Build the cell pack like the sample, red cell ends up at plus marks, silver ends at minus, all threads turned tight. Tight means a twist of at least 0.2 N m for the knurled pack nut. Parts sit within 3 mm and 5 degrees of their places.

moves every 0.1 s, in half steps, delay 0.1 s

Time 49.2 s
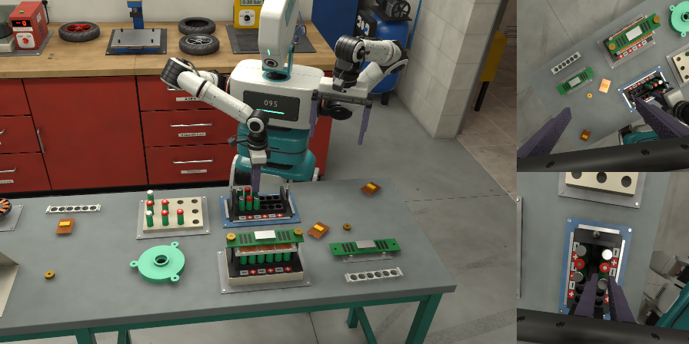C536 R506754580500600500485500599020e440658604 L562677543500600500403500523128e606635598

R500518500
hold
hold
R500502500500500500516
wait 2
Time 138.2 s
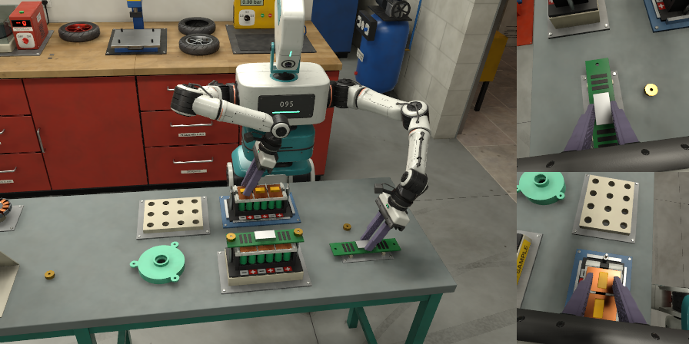C536 R497749573461592494485500599040e451666574 L596765527461592494485500599031e638688602

R469444486501518491500 L472418516
R439466470502532485500 L450422528
R420488459500540481500 L430444539e501456514
R416504454497540482500 L417466548
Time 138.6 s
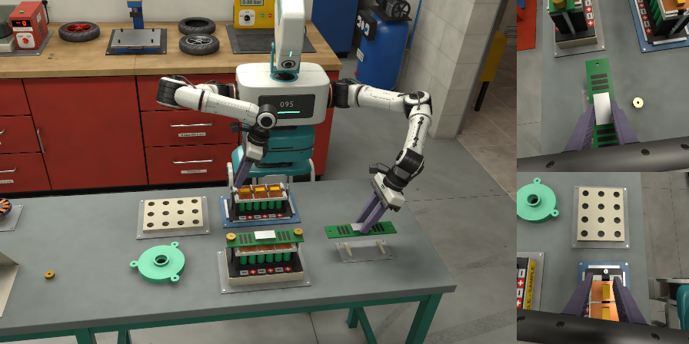C536 R488739568469595501503500600040e439663580 L588749531462592494485501599031e639680605

R414510453497538482500 L411478551
R414512453496540484500 L411484551
R413512450493540484500e429534553 L411484551e481470496
R414510448491538483500 L411484551e474466493
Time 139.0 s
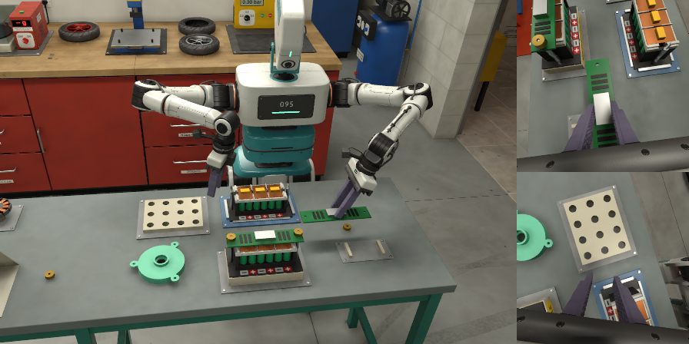C536 R469741557485599506534500594040e417672591 L568744542462592494485500599031e638673607

R413510450490538485500 L410484553
R413510447489540487500 L411486551
R414508446489540487500 L411484551500502500500
R413508447487538487500 L411484551e453464485
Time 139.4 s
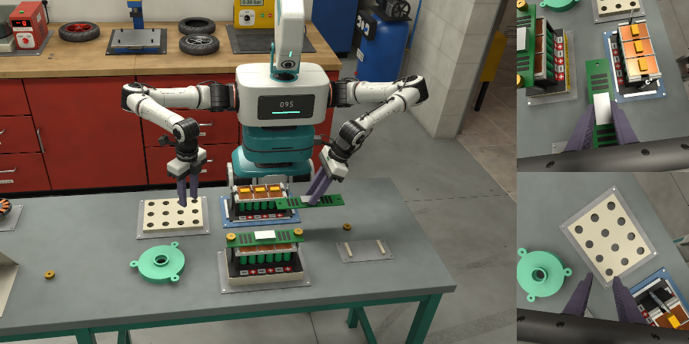C536 R450743545499600502561499579040e405680602 L548741553462592494485500599031e632666605

R411510446486538489500 L411484551e447462487
R411510446486540489500 L411486551e443468486
R410508444483540490500 L411486551e439470489
R410508444482540491500 L412486550e436470490
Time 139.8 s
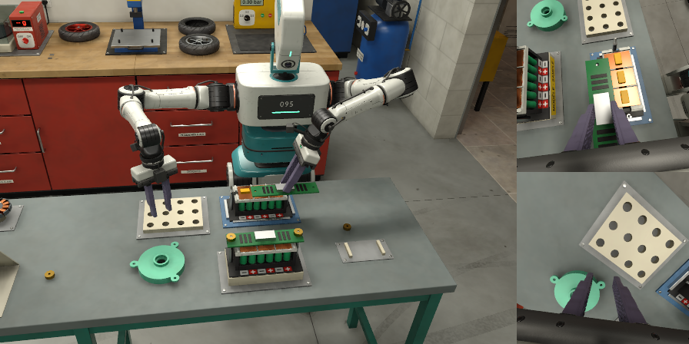C536 R430745533508599491582499558040e399686609 L528738565462592494485500599031e620658602

R409508445484540492500 L418490546e437474492
R409506442483538494500 L432498539e443482494
R409506442481538496500 L460516523e465494493
R408506444480540498500 L485526510
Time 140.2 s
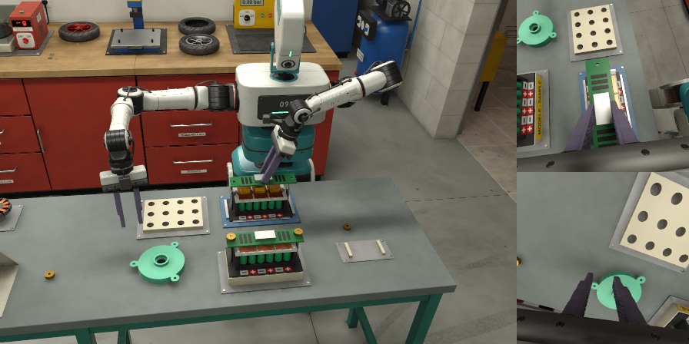C536 R409747521509597476595499531040e397688612 L511737574462592494486501599031e606652600

R406506443479540499500 L498520503
R405506440479540499500
R404506442479540499500 L501500498
R406506443480540502500
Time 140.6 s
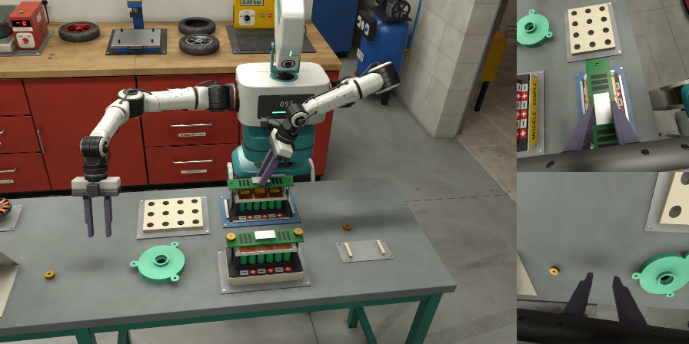C536 R388748508501592461600499500040e398689610 L510740575461592494486500599031e604653599

R406504443479540504500e518496466
R404506442480538506500
R406516446481540507500
R418530450481540507500
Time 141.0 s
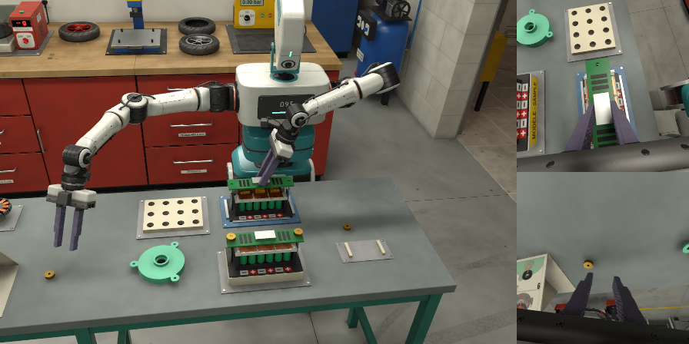C536 R366750497485585450596500471040e403690602 L510740575461592494486500599031e604653599

R442544465480540509500
R469550481482538510500
R490532489489522507500
hold
